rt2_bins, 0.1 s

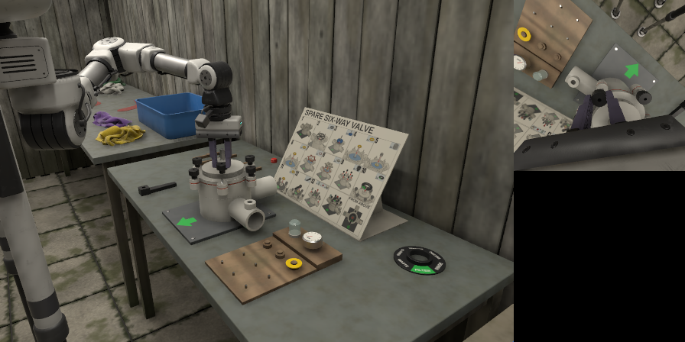R 593 -95 961, 0 0 -100, -67 74 0, 25. Base. Camera 50 -892 1310, 60 72 -37, 76 -65 -3

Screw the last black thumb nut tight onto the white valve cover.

0 129 129 126 129 128 131 218 128 128 128
